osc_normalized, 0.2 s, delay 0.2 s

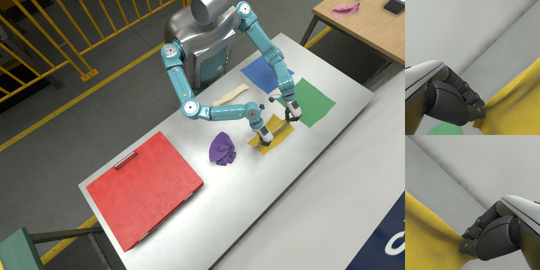R 697 -106 82, 9 0 -100, 100 3 9, 0, tips 15 38 125, 22 49 125, 7 49 125. L 693 97 83, 9 0 -100, -100 -3 -9, 0, tips 15 -39 125, 21 -50 125, 5 -47 124. Base. Camera 803 -548 1039, -33 21 -92, 61 79 -4

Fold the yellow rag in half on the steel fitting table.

[0.076, 0.004, 0.077, -0.007, -0.093, -0.001, 1.00, 0.000, 0.000, 0.000, 0.000, 0.000, 0.000, 0.000, 0.000, 0.000, 0.075, 0.003, 0.078, -0.005, -0.092, 0.000, 1.00, 0.000, 0.000, 0.000, 0.000, 0.000, 0.000, 0.000, 0.000, 0.000, 0.000, 0.000, 0.000]
